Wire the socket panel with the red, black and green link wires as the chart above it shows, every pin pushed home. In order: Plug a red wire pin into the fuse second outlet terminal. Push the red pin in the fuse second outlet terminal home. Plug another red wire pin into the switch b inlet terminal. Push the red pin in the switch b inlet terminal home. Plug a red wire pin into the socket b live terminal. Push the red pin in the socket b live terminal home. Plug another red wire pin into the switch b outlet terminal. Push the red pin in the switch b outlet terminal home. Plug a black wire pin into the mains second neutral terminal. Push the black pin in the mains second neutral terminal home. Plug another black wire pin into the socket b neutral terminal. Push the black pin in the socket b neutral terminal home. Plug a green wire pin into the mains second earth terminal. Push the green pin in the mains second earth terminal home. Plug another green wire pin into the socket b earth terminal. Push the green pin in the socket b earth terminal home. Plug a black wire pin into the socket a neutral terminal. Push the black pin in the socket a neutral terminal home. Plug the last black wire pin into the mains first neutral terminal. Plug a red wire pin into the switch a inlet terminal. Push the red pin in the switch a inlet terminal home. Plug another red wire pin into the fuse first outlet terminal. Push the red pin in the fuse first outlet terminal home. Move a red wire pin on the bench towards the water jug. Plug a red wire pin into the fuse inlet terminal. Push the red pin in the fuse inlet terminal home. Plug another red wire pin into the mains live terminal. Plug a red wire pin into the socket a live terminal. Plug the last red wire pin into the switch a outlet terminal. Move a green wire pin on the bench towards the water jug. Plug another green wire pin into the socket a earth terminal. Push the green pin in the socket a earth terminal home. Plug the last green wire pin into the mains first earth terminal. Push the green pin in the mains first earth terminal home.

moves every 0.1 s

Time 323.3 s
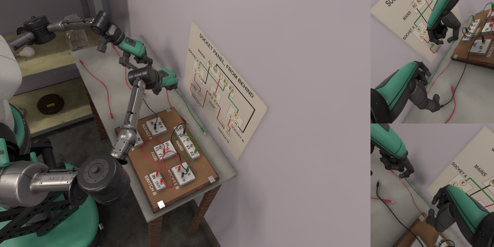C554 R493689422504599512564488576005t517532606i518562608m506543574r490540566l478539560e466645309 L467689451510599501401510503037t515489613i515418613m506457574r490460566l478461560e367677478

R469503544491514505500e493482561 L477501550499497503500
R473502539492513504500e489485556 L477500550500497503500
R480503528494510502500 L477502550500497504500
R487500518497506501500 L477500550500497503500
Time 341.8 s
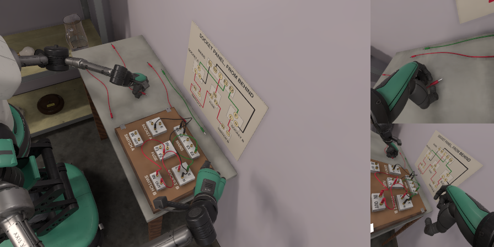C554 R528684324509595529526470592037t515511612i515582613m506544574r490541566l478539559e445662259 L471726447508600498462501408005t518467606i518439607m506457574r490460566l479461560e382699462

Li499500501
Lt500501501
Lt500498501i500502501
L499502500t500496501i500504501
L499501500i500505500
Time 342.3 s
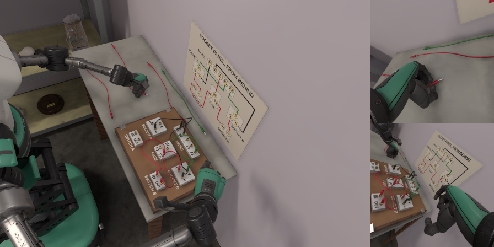C554 R528684324509595529526470592037t515511612i515582613m506544574r490541566l478539559e445662259 L471726447509600498462501408001t518465606i518441608m506457574r490460566l479461560e382699462

L500501500500500501500t500497500i501505500
Lt500498500i501505500
Lt500502500i500502500
Lt500501499i500501499r500500499l500500499
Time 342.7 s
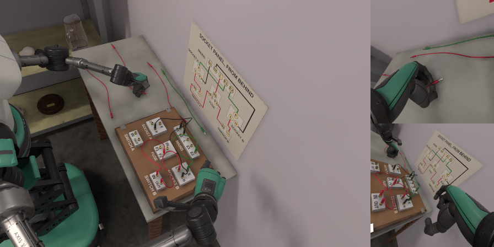C554 R528684325509595529526470592037t515511612i515582613m506544574r490541566l478539559e445662259 L471726447508600498462501408000t517464606i519445608m506457574r490460566l479461560e382698462

Lt500498498i500503498m500500497r500500497l501500498
L499501499t501495497i501504497l501500497
Lm500500497r500500497
Lt501495498i501505498m500500497r500500497l501500497
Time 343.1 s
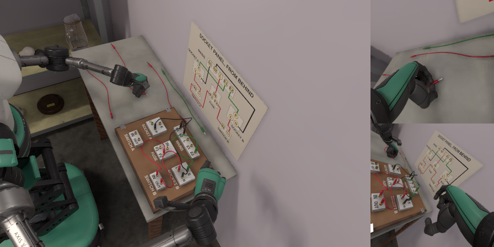C554 R528684325509595529526470592037t515511612i515582613m506544574r490541566l478539559e445662259 L471726447508600498462501408000t518463605i519445607m506457571r490460563l479461557e382699462

Rt501503496i501497496 Lm500500497r500500497
Rt501509494i501492494 L500497500m500500497r500500497l501500498
Rt502512495i502488495 L500494500m500500497r500500497l500500498
Rt501511497i501489498 L500489497501502500500t500495498i501505498m500500497l500500498
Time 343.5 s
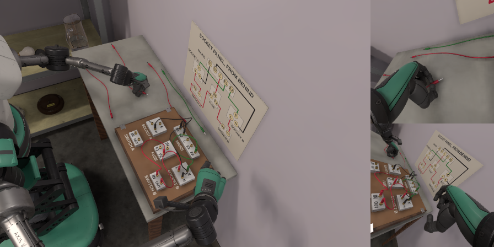C554 R528684325509595529526470592022t517521607i517572608m506544574r490541566l478539559e445662259 L471725447508600498462501408000t518463605i519446607m506456567r490460559l479461554e383698462

Rt501510499i501489500 L500484494503504501500m500500497r500499497l500499498
Rt501507500i501495500 L500481488506507503500e510487499
Rt501505500i501495500 L500480483508509505500t501494498i501506497m500499498l500499499
Rt500504500i500496500 L501480479510512506500
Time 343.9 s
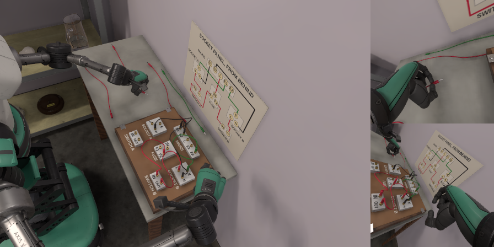C554 R528684325509595529526470592009t518530606i518564608m506544574r490541566l478539559e445662259 L471717442503600506452506413000t518463606i520446608m506456564r490459557l479460552e386694461

Rt499496499i500497499l501500500 L501481476511514506500m500499498r499499499l500499499
Rt500497500i500498500l501500501 L500481475511515506500
Rt500502500 L500480475511515506500
Rt501503501 L500480475511515506500r500498499l500499499
